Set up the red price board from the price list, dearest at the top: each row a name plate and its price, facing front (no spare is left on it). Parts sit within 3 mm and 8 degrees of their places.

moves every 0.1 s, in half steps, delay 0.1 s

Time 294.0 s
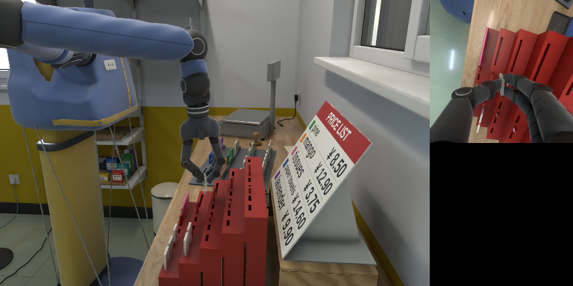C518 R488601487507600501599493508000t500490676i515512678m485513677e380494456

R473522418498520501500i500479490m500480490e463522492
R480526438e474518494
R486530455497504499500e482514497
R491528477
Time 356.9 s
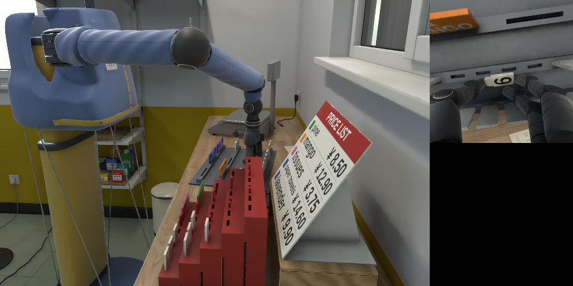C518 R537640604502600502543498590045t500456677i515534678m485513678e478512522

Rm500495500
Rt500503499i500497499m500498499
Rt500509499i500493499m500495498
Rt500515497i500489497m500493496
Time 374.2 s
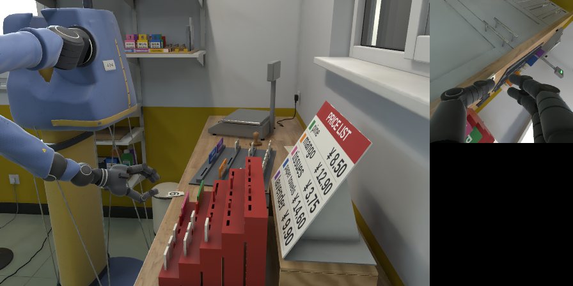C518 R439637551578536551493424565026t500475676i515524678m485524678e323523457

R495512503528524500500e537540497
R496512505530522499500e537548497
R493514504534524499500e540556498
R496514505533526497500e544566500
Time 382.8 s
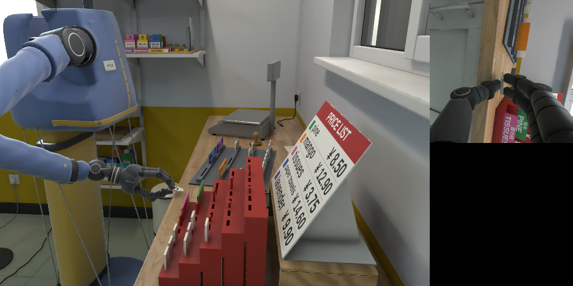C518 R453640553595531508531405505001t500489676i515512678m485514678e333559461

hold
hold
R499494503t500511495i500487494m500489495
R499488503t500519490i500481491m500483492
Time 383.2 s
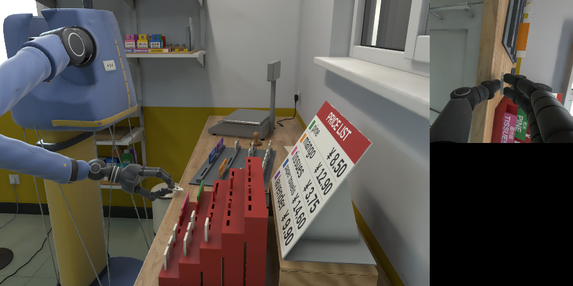C518 R453640553595531509531405505001t500489676i515512678m485514678e333559461

R499478503t500522489i500478490m500480491
R500470507500498500500t500522489i500478490m500480491
R503466529501494497500
R507466552500488496500
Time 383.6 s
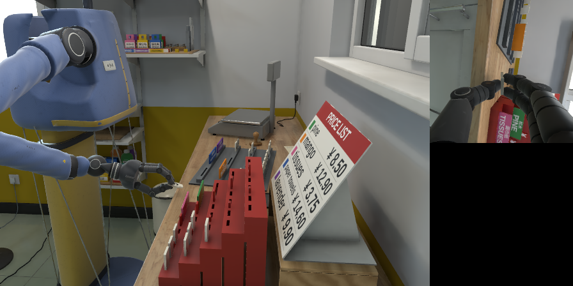C518 R453635554595531510530405506000t500490675i515512678m485513677e332556461

R515466577492480491500e518516503
R524468590484474488500
R544462581479470491500
R558454561477468497500
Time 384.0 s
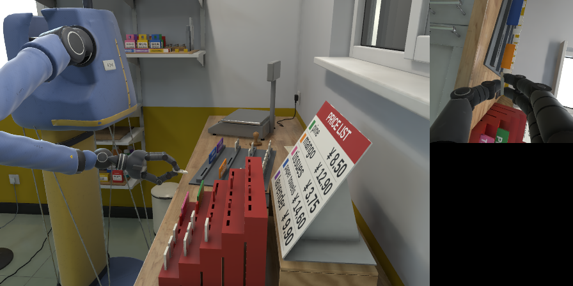C518 R458629570594526522523404517000t500490675i515512678m485513677e336561462

R569448536478468499500
R576448519477468500500
R579448505474468499500
R579448501473470497500
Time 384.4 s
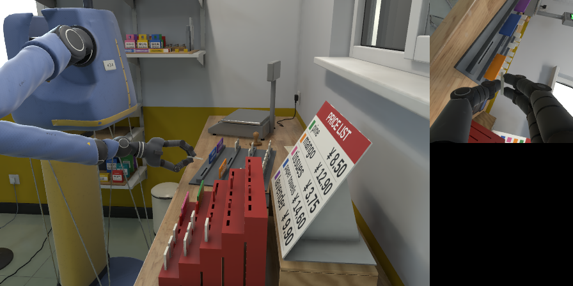C518 R473618578588530537515409538000t500490675i515512678m485513677e344556459

R578446499473470497500
R577448497473470497500
R577448497473470497500
R576448495473470497500e553468492
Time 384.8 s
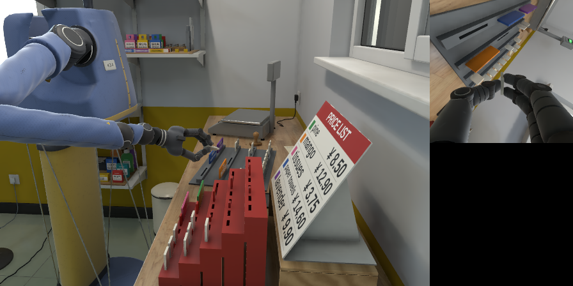C518 R490608577580536549502418557000t500490675i515512678m485513677e351548457

R570450489474470499500
R566448478472468500500
R551450464475468501500
R532454451475470501500
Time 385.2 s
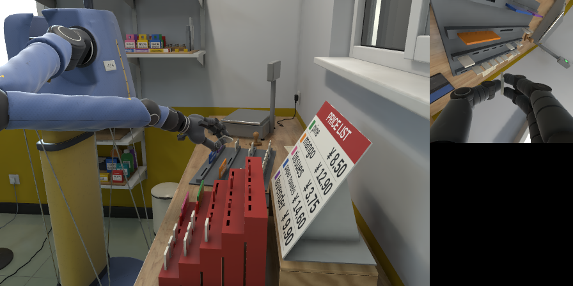C518 R505598574568545557487430570000t500490675i515512678m485513677e363542455

R513458439477470500500
R500464433477470500500
R493470428476468498500
R488472428476468495500t500520490i500478489m500480490
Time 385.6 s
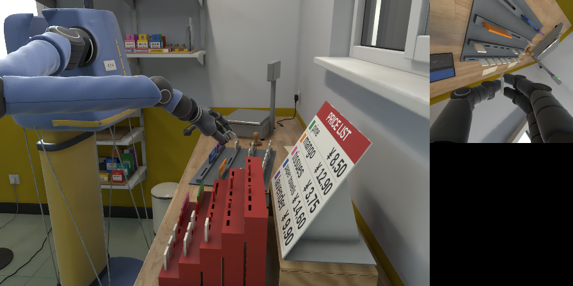C518 R507590560555555563470443576000t500490675i515512678m485513677e365535454

R487474426477468497500
R486476427477468497500
R487476429477468497500
R487474429477468497500e513472499
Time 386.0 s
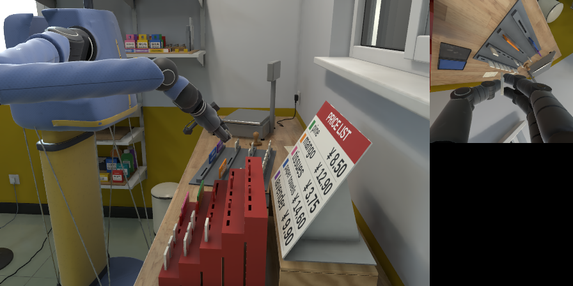C518 R504585543542564565450456575000t500490675i515511678m485513677e363529453

R486474427477466497500
R485476426477466497500
R486480425477468497500
R488482424477468497500
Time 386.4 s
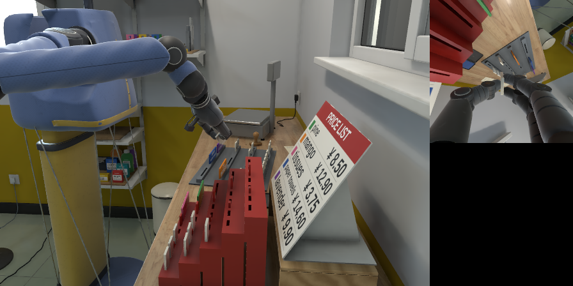C518 R500580527529572563432469566000t500490675i515511678m485513677e367523453

R487488422476468495500
R488492424477468497500
R491498436478474499500
R495502447481478499500
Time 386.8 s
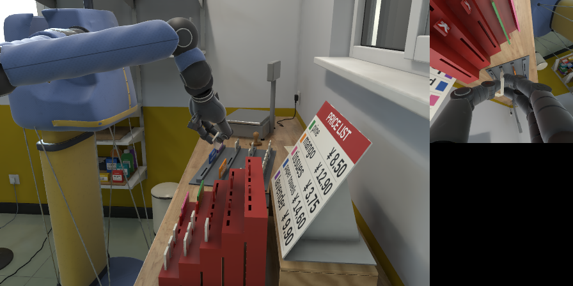C518 R497578510518580557417481553000t500490675i515511678m485513677e373520454

R495506455483480498500e529480502
R496508456483482498500e521464504
R496508456483484498500e516450504
R497508458483484498500e519454505
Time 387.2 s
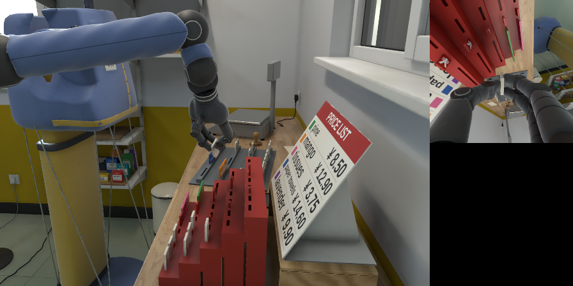C518 R496580498511587549410488542000t500490675i515511678m485513677e378512454

R496508456484484500500e522454506
R494510450481482499500e523450508
R495512443478480499500e521448509
R495512436477478500500e524450509
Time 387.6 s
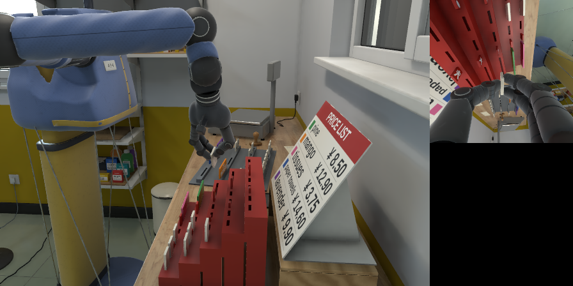C518 R495583488506591540405493532000t500490675i515511678m485513677e381504455

R493516428474476499500e528450512
R492518419470474501500e530454512
R493520412470476504500e534456515
R493522412469480506500e539446519
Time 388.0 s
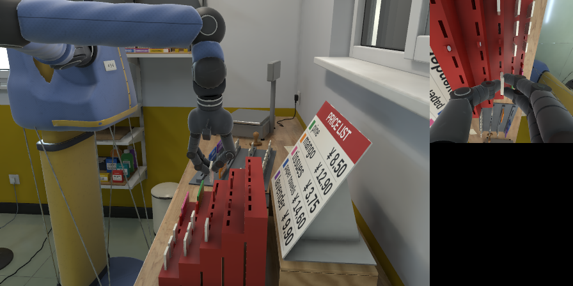C518 R494587470500597524401497515000t500490675i515511678m485513677e385493457

R492528414467488507500e540446521
R494530425471494505500t500519491i500477489m500479490e537470516
R495536447478498506500
R495538468486500504500
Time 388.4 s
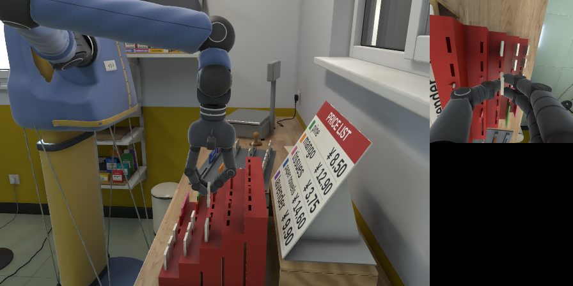C518 R492594452494600505401494508000t500490675i515511678m485513677e391483461

R498532489491500501500
R498524501
R499512505
R498504504
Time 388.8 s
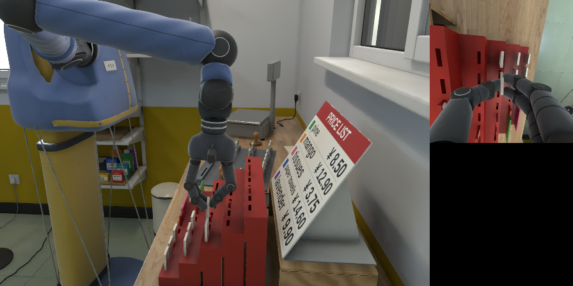C518 R492601449493600500401493508000t500490675i515511678m485513677e394485461

hold
hold
hold
R499498503500502500500
R501500502500506496500
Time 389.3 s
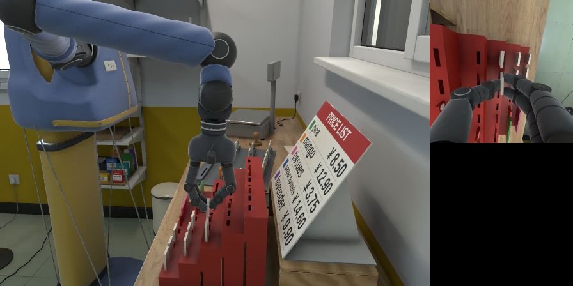C518 R492601449493600500401493509000t500490675i515511678m485513677e394486461

R503504501500508496500
R500506500501506497500
R499506503499502498500
R498508504
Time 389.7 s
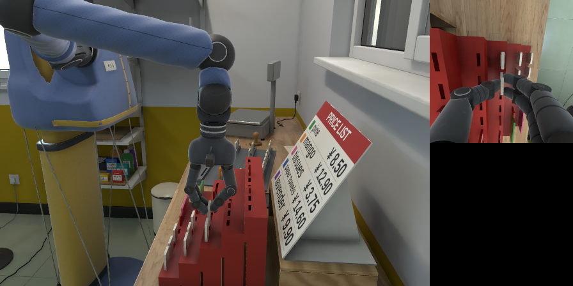C518 R493603448495600500401495513000t500490675i515511678m485513677e393487460

R498508504
R499508503
R499508503
R498506504
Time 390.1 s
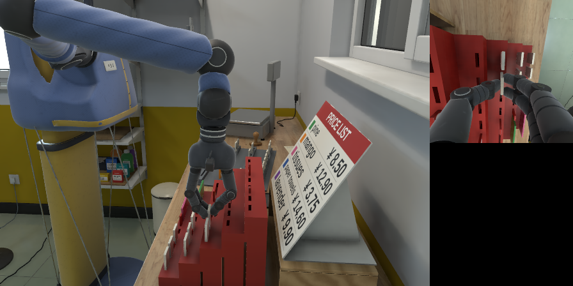C518 R493605448495600500401495513000t500490675i515511678m485513677e393488460

R498506504
R499504503
R498504501i500477488m500479489
hold
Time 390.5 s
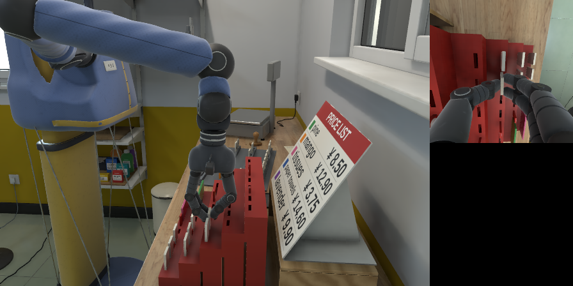C518 R493607448495600500401495513000t500490675i515511678m485513677e393489460

R498498504
hold
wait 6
R498494504t500511496i500487494m500488495
R498492504t500501500i500499500m500499500
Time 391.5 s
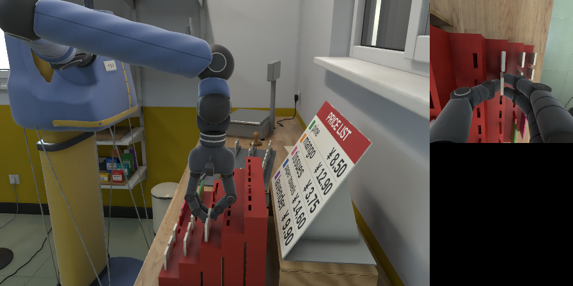C518 R493608448495600500401495513000t500490675i515511678m485513677e393489460

R497492502t500499500i500501500m500501500
R497492502t500498500i500502500m500502500
R499486503t500497499i500503499m500503499
R500478504t500492500i500507500m500507500
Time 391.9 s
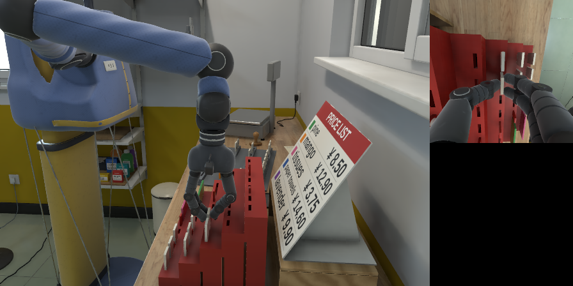C518 R492607448495600500401496513004t500487676i515514679m485515678e393489460

R499464510t500488500i500510500m500510500
R496454521t500491501i500508500m500506501e502482503
R499456549e503478505
R499464579t500498500
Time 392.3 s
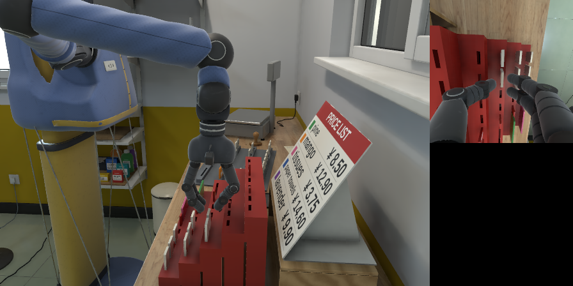C518 R493601450496600500401496513023t500477676i515522678m485523678e391487460

R500470599501502502500t500499500
R502476607
R504480611e521490509
R503484614e527490510
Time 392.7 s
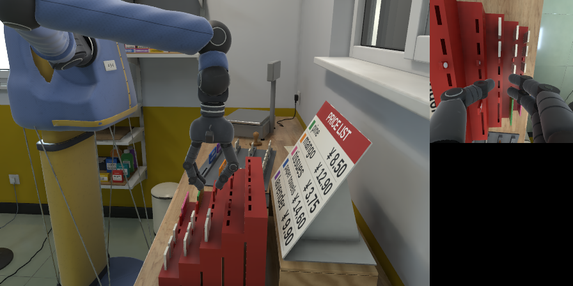C518 R493594469496600499401496514026t500475676i515524678m485523678e392484461

R506488614503502501500e535492512
R508494613e541490515
R511498614503502501500e548492519
R513502615e553498520
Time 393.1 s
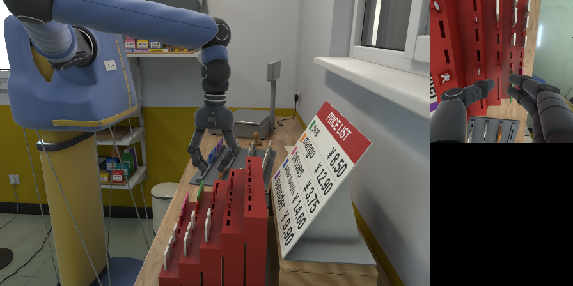C518 R495593493495600500401495515026t500475676i515524678m485523678e399480464

R515506614503502501500e557498523
R516508611e562498527
R518510612502502499500e565502529
R517514613e567502533
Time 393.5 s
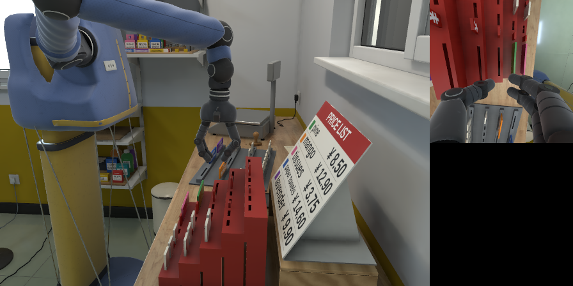C518 R499594517495600500401495516026t500475676i515524678m485523678e411478469

R517514610503502501500e569502536
R517514610503502501500e570506538
R519516609e572510541
R519518609502502499500e573510546
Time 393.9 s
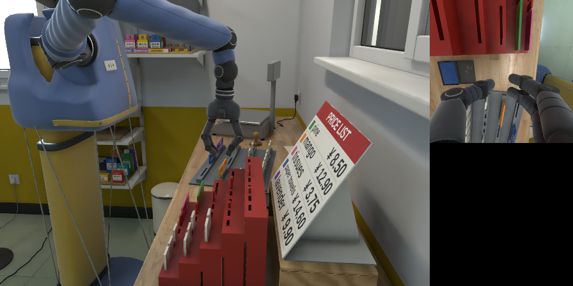C518 R503598540494600500402495518026t500475676i515524678m485523678e427477478

R519518609e572512548
R519516609502502499500e572512553
R519514609
R517514610502502499500
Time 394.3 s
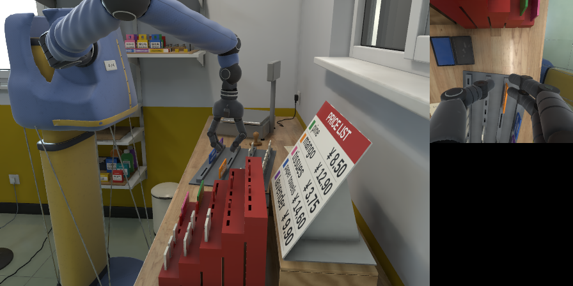C518 R508602564495600500402495519026t500475676i515524678m485523678e444478489

R517514610
R517512610500502500500e568510569
R516512611e566508575
R516512611502502499500e561514573
